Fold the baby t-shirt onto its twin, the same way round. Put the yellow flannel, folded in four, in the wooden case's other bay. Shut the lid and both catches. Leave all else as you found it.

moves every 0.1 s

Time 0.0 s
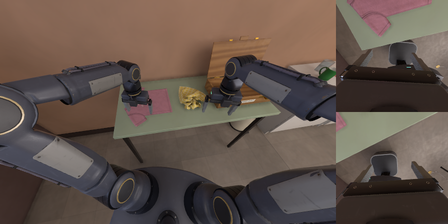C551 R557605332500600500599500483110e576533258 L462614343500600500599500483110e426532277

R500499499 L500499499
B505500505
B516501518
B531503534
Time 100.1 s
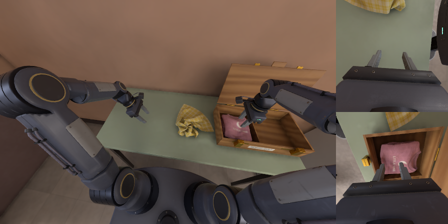C551 R596623329501600506518494598041e580534255 L466638350549587492484500401060e427538294

hold
hold
hold
R498499500500501500500 L508498505501501502497
R495499501499502500497 L518497511502503503493
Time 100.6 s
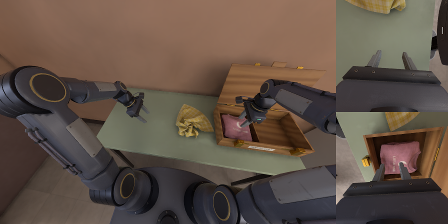C551 R596623329501600506518494598041e580534255 L467638350549587492484500401060e428538295

R491500502499503500500 L528496517502505505500
R488500503499504500500 L534496522503506507492
R488500503499505501500 L537495524504506508500
R487499503499504501500 L536496523504507507496
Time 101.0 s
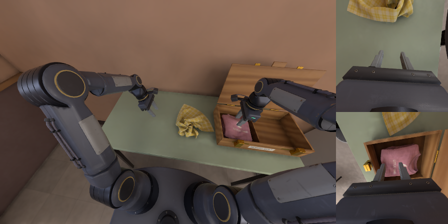C551 R591623331501600504524496597038e580534257 L482636360539592492475503403048e436539302

R486499504499504501500 L535497522504507507500
R486499504498505500497 L534498522504506507495
R486500504498505500500 L534499521504506507500
R485500505499504500500 L533499520504507507496
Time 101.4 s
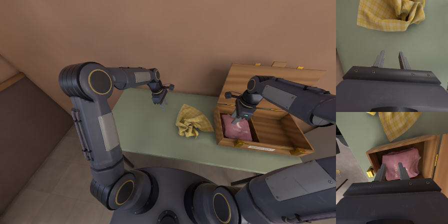C551 R585623333501600501531499595035e579534260 L497635369528596494465505407039e448543311

R485499505499505501500 L532499519504506507500
R484499505499505501497 L532501520503506507500
R484501505500506500500 L532505521502506507500
R482502506500507500500 L533509521503506507496
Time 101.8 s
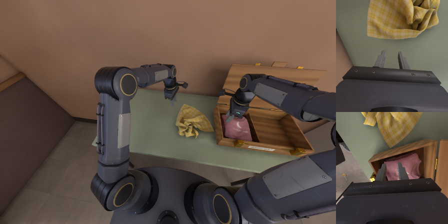C551 R578623336500600500538500592032e577534263 L512636378517599496455504411035e463551318

R480504507500507500500 L535513520503505507500
R480505507500507500497 L532517519502505507500
R481505506500508500500 L528519517502506507500
R482505506500508500500 L523519514502506507496
